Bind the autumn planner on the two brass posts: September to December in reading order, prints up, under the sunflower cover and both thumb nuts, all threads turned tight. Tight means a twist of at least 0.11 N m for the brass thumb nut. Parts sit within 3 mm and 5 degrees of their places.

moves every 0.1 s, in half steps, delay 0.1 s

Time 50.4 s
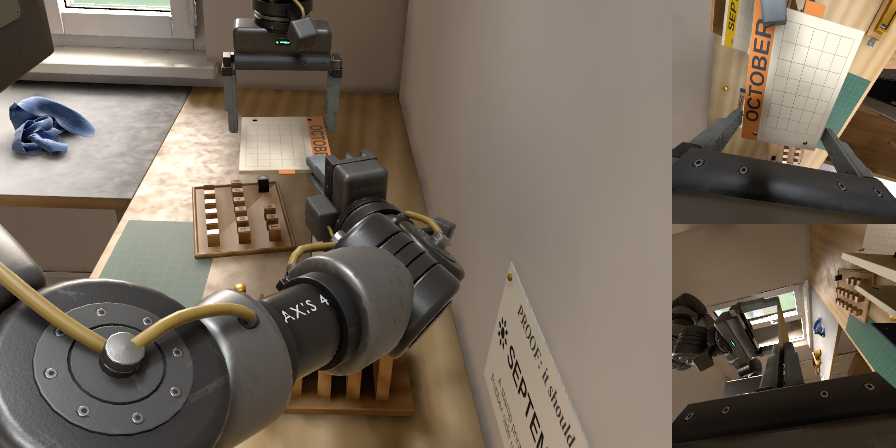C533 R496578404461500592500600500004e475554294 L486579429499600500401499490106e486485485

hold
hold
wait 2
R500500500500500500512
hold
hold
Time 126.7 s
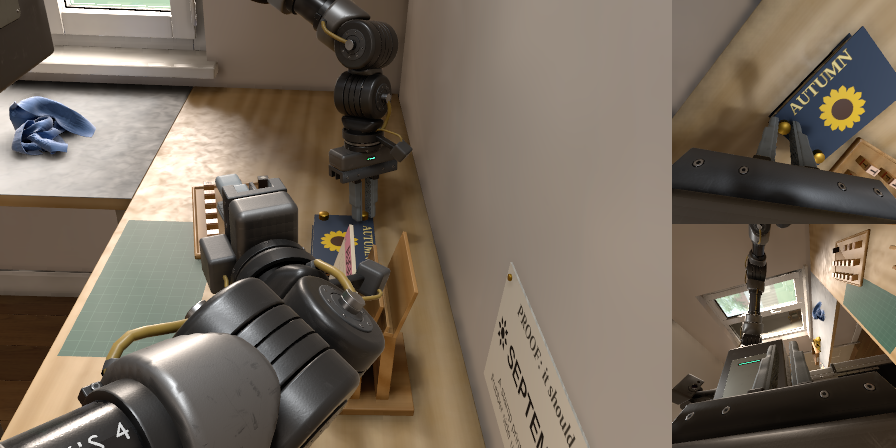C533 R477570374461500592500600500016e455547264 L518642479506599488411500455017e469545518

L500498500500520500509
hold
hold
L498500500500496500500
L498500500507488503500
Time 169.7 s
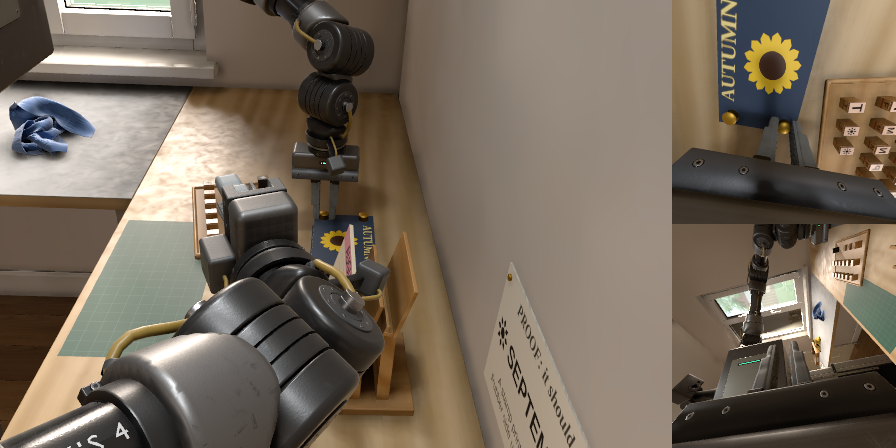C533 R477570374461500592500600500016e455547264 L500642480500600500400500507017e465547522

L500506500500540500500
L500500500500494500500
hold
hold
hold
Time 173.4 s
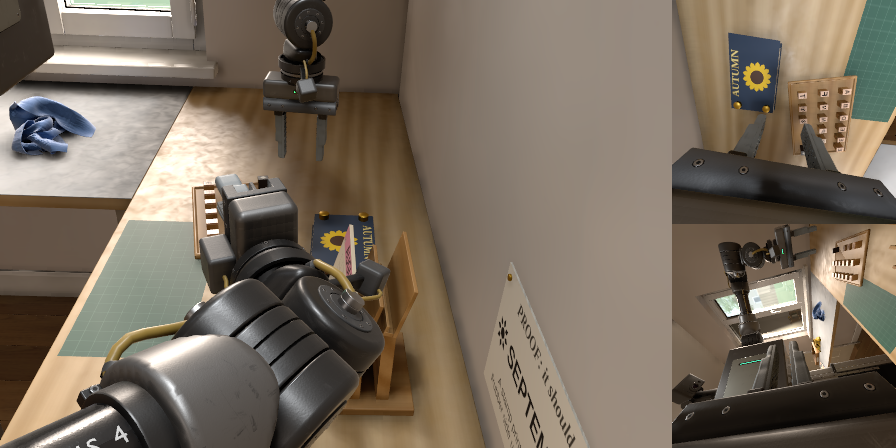C533 R477570374461500592500600500016e455547264 L490610473500600500401500511050e470517524

done
